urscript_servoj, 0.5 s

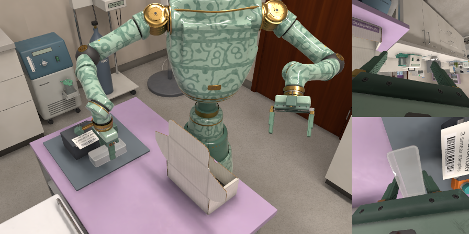R joints 52 65 -57 89 104 -101 -73, 445 -444 74, 1 -1 -100, -82 -57 0, 55. L joints 48 48 -51 121 54 -79 51, 534 184 204, 75 -24 -62, 45 87 21, 110. Torso joints 431. Base. Camera 1311 -248 911, -78 5 -62, 7 100 -1
servoj([0.9047, 1.1371, -1.0035, 1.5614, 1.8175, -1.7603, -1.2706]) # right
rq_move(127) # right
servoj([0.8417, 0.8454, -0.8830, 2.1135, 0.9510, -1.3768, 0.8856]) # left
rq_move(0) # left
set_torso([0.431])
set_base([0.000, 0.000, 0.0000])

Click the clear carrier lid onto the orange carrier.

servoj([0.9328, 1.3119, -1.0034, 1.7531, 1.9450, -1.8009, -0.9210]) # right
rq_move(153) # right
set_base([0.000, 0.000, -0.0002])
